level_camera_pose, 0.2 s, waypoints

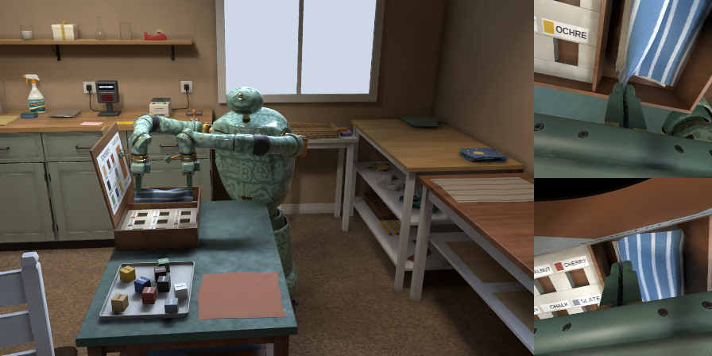R -527 709 1860, -11 99 -1, -9 0 100, 3. L -316 710 1879, 0 100 0, -9 0 100, 3. Base. Camera 834, 0 33 94, 100 -1 0
R368677715489599499491500600003 L421677720500600500491500600003 B500500500

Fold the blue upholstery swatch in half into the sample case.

R368681712489599499491500600006 L421681717500600500491500600005
